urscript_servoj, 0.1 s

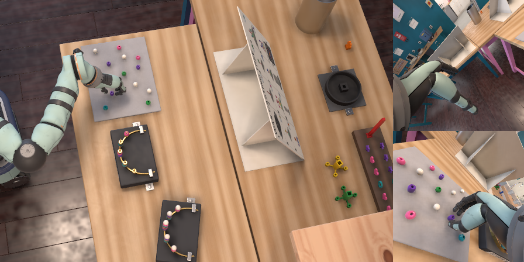R joints 68 76 -51 115 81 -97 105, 560 -288 27, 0 0 -100, 95 -32 0, 21, tips 13 23 104, 20 56 105, 6 56 105. L joints 108 75 -45 104 131 -128 98, 513 226 314, 0 0 -100, -100 0 0, 81, tips 13 10 103, 18 -89 104, 3 -90 105. Torso joints 161. Base. Camera 340 -1145 1874, 21 32 -92, 93 -34 9
servoj([1.1940, 1.3247, -0.8970, 2.0158, 1.4182, -1.6895, 1.8402]) # right
rq_move(190) # right
set_thumb([0.013, 0.023, 0.104]) # right
set_index([0.020, 0.056, 0.105]) # right
set_middle([0.006, 0.056, 0.105]) # right
servoj([1.8927, 1.3144, -0.7864, 1.8181, 2.2890, -2.2318, 1.7190]) # left
rq_move(0) # left
set_thumb([0.013, 0.010, 0.103]) # left
set_index([0.018, -0.089, 0.104]) # left
set_middle([0.003, -0.090, 0.105]) # left
set_torso([0.161])
set_base([0.000, 0.000, 0.0000])

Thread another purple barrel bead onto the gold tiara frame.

servoj([1.1740, 1.3125, -0.9039, 2.0132, 1.3849, -1.6738, 1.8435]) # right
set_middle([0.006, 0.055, 0.105]) # right
